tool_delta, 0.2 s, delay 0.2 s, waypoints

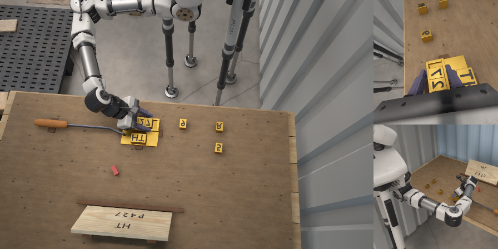R -142 1044 396, 64 77 -5, -7 0 -100, 48. Base. Camera 1878, 0 94 35, 100 0 0

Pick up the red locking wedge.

R518506475499500502508 B500500500
